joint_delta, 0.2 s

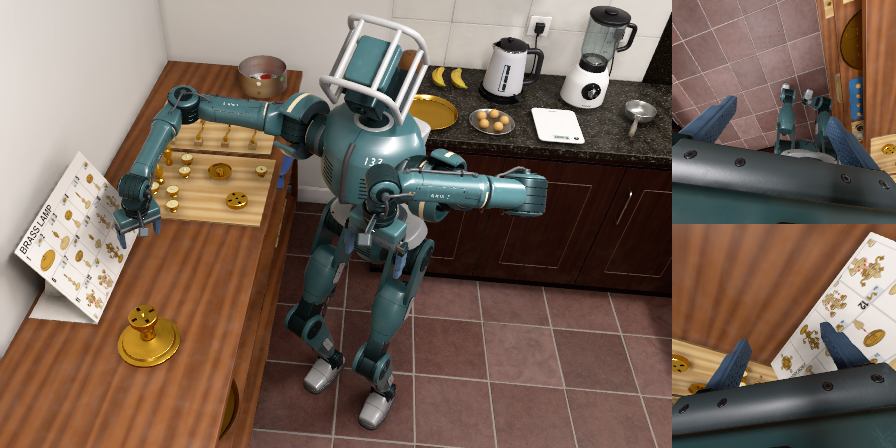R joints 106 61 -117 86 -90 86 -48, 480 -437 191, -6 -20 -98, 95 -30 0, 85. L joints 147 47 -119 104 129 -97 50, 381 228 443, 0 0 -100, 0 -100 0, 110. Torso joints 423. Base. Camera 1208 657 1407, -62 -39 -68, -57 82 4

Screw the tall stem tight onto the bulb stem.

R521616509540515545710500 L501500500501500500501500 B500500500
